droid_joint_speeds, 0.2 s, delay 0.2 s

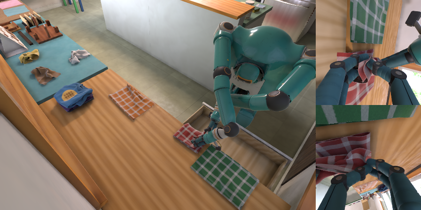R joints 92 -7 -104 24 -103 87 -121, 567 -37 841, 23 -57 -79, 96 0 28, 0, tips 0 -1 141, 12 4 145, -12 8 145. L joints 91 14 -112 100 -152 89 129, 480 -6 834, 82 12 -55, 56 -1 83, 0, tips 0 4 142, 12 -7 144, -12 -4 145. Torso joints 489. Base. Camera 1119 162 1761, -51 -43 -74, -65 76 0

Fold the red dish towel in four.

[0.00, -0.01, 0.00, -0.02, 0.00, 0.00, -0.01, 1.00, 0.000, -0.014, 0.014, 0.000, 0.012, 0.009, 0.000, 0.013, 0.008, 0.00, 0.01, 0.01, 0.01, 0.01, -0.01, 0.01, 1.00, 0.000, 0.000, 0.000, 0.000, 0.000, 0.000, 0.000, 0.000, 0.000, 0.000, 0.000, 0.000, 0.00]
